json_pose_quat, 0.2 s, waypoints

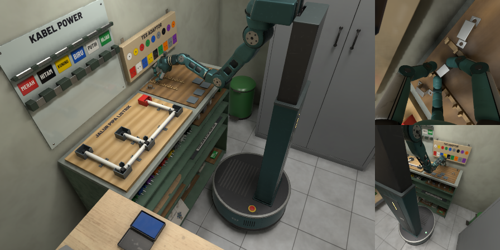R 703 -30 894, 58 10 -81, -80 -14 -59, 27, tips 0 -10 152, 24 14 152, -24 14 153. Base. Camera -241 1107 1823, 40 -61 -68, -86 -50 -6
{"arm": {"position": [0.703, -0.030, 0.894], "rotation": [0.236, -0.729, 0.611, -0.200], "gripper": 0.027, "thumb": [0.000, -0.010, 0.152], "index": [0.024, 0.014, 0.152], "middle": [-0.024, 0.014, 0.153]}, "base": [0.000, 0.000, 0.000]}

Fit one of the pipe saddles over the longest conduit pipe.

{"arm": {"position": [0.704, -0.030, 0.893], "index": [0.024, 0.015, 0.152]}}
